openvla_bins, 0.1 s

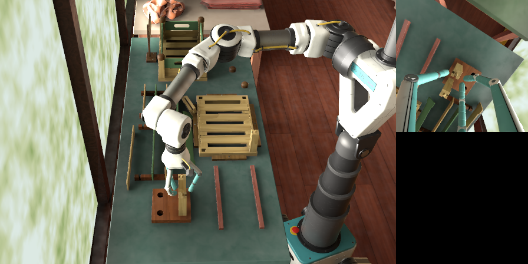R -70 187 1478, -2 70 71, -100 2 -5, 31, tips 0 -45 199, 9 5 199, -9 6 200. Base. Camera 1328, 2 -71 -71

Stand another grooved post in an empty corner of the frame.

128 133 133 128 128 128 46 128 128 128 128 128 128 128 128 128 128 128 128
